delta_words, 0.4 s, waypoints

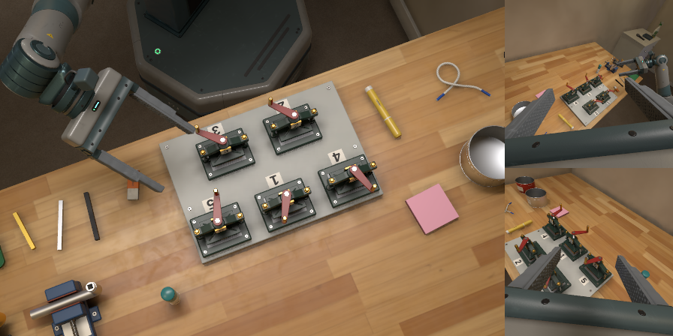R -150 1024 315, 75 55 -36, -43 0 -90, 100. L 334 742 637, -49 45 -75, -85 -41 31, 128. Camera 2064, -1 96 28, 100 2 0

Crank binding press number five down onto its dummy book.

done
